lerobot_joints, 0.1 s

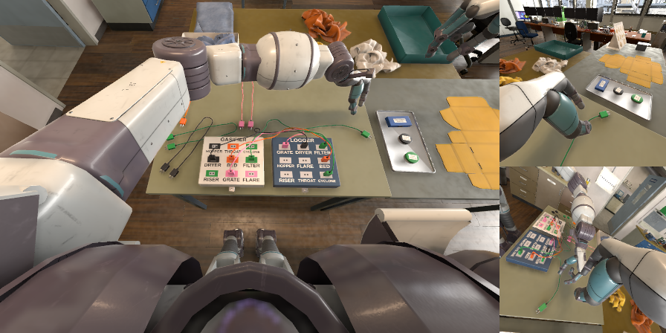R joints 109 83 -96 91 125 -80 -68, 554 -538 383, 0 0 -100, 26 97 0, 19, tips 21 31 153, 22 86 155, 9 55 93. L joints 80 -2 -94 75 72 -36 48, 567 -439 155, -37 -37 -85, -73 68 2, 19, tips 21 -30 154, 23 -85 155, 8 -54 93. Torso joints 562. Base. Head 0 69. Camera 92 0 696, 36 0 -93, 0 -100 0
{"right_j1.pos": 109.0, "right_j2.pos": 82.7, "right_j3.pos": -95.8, "right_j4.pos": 91.0, "right_j5.pos": 125.3, "right_j6.pos": -80.3, "right_j7.pos": -68.3, "right_grip.pos": 16, "right_thumb_x.pos": 21.1, "right_thumb_y.pos": 30.6, "right_thumb_z.pos": 153.1, "right_index_x.pos": 22.5, "right_index_y.pos": 85.7, "right_index_z.pos": 154.9, "right_middle_x.pos": 8.8, "right_middle_y.pos": 54.6, "right_middle_z.pos": 92.6, "left_j1.pos": 80.2, "left_j2.pos": -2.1, "left_j3.pos": -93.9, "left_j4.pos": 75.3, "left_j5.pos": 72.4, "left_j6.pos": -36.4, "left_j7.pos": 47.7, "left_grip.pos": 16, "left_thumb_x.pos": 21.3, "left_thumb_y.pos": -30.0, "left_thumb_z.pos": 153.6, "left_index_x.pos": 22.8, "left_index_y.pos": -85.0, "left_index_z.pos": 154.8, "left_middle_x.pos": 8.4, "left_middle_y.pos": -54.4, "left_middle_z.pos": 93.0, "t1.pos": 562.3, "forward.pos": 0.0, "left.pos": 0.0, "turn_left.pos": 0.0, "pan.pos": 0.0, "tilt.pos": 68.7}

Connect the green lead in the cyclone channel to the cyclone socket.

{"right_j1.pos": 108.9, "right_j2.pos": 82.7, "right_j3.pos": -95.8, "right_j4.pos": 91.0, "right_j5.pos": 125.4, "right_j6.pos": -80.2, "right_j7.pos": -68.3, "right_grip.pos": 16, "right_thumb_x.pos": 21.1, "right_thumb_y.pos": 30.7, "right_thumb_z.pos": 153.1, "right_index_x.pos": 22.4, "right_index_y.pos": 85.3, "right_index_z.pos": 154.9, "right_middle_x.pos": 8.7, "right_middle_y.pos": 54.1, "right_middle_z.pos": 92.7, "left_j1.pos": 78.5, "left_j2.pos": -8.5, "left_j3.pos": -94.3, "left_j4.pos": 67.0, "left_j5.pos": 72.7, "left_j6.pos": -34.8, "left_j7.pos": 45.7, "left_grip.pos": 16, "left_thumb_x.pos": 21.4, "left_thumb_y.pos": -30.0, "left_thumb_z.pos": 153.6, "left_index_x.pos": 22.7, "left_index_y.pos": -85.3, "left_index_z.pos": 154.9, "left_middle_x.pos": 8.3, "left_middle_y.pos": -54.4, "left_middle_z.pos": 93.1, "t1.pos": 562.4, "forward.pos": 0.0, "left.pos": 0.0, "turn_left.pos": 0.0, "pan.pos": 0.0, "tilt.pos": 68.6}
